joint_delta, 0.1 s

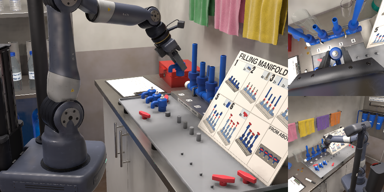R joints -45 9 91 -15 47 26, 427 303 230, 52 24 -82, 43 -90 0, 37. Torso joints 485. Base. Camera 473 -1126 580, -12 94 -31, 99 13 -1

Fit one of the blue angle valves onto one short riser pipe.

R492554390506554491490 B500500500
